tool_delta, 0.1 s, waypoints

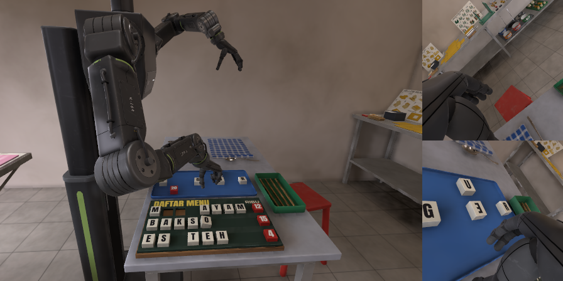R 6 422 739, 0 100 1, 77 0 64, 45, tips 13 11 104, 20 68 105, 5 68 105, -8 34 55, -18 33 50. L 78 12 1013, 0 100 0, -99 0 -11, 81, tips 13 10 103, 18 -89 104, 3 -90 105, -11 -90 102, -24 -88 86. Base. Camera 482, 1 32 95, 100 -3 0

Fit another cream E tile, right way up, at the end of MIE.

R519540503500499526501t500500500i500500500m500501500r500500499l500500500 L500500500500500500500 B500500500
